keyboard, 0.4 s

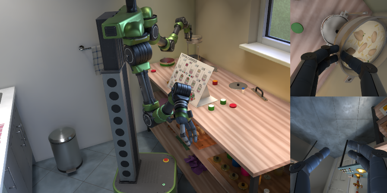R 132 747 994, 22 87 -45, 47 31 83, 36, tips 0 -27 145, 12 26 147, -12 26 147. L 354 733 2540, 21 96 21, 63 -29 72, 0, tips 0 7 144, 12 -7 146, -12 -6 146. Base. Camera 1762, -4 45 89, 100 9 0

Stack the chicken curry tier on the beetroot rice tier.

L> f2 w2 q1
